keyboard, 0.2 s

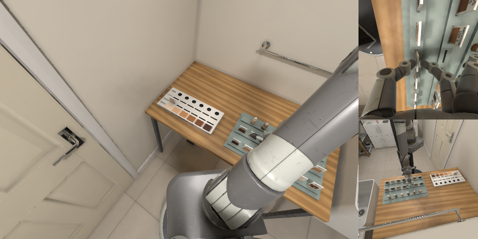R 442 818 320, 6 99 9, 56 -11 82, 10, tips 0 -18 176, 30 122 159, 0 16 178, -30 119 162. Base. Camera 893, 0 84 55, 100 0 0

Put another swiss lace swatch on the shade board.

> x8 thumb 0 5 0 middle 0 -4 0
